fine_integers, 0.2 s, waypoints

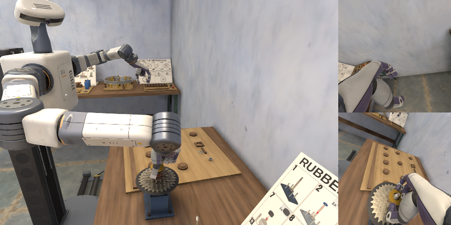R 522 -449 137, -19 6 -98, 29 96 0, 21, tips 16 21 107, 17 71 107, 6 45 63, -10 43 56, -22 41 51. L 467 361 237, 1 -1 -100, -86 -50 -1, 55, tips 15 -12 124, 24 -82 125, 7 -82 125, -10 -40 66, -21 -39 59. Base. Camera 513 -963 526, 9 93 -36, 100 -9 0
52239,-44918,13671,-4257,-29164,-459,2145,1633,2146,10663,1717,7133,10727,602,4450,6329,-1018,4267,5638,-2230,4144,5114,46668,36133,23680,27213,-15666,225,5503,1502,-1176,12421,2376,-8189,12540,664,-8169,12546,-975,-4001,6600,-2115,-3931,5924,0,0,0

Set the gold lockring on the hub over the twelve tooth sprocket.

52242,-44921,13523,-4258,-29164,-452,676,1653,2656,10492,1790,6612,10560,601,4473,6409,-1027,4284,5622,-2199,4145,5106,46662,36136,23680,27212,-15667,226,5569,1508,-1184,12422,2374,-8207,12541,661,-8187,12550,-985,-4020,6564,-2126,-3983,5883,-2,19,-3
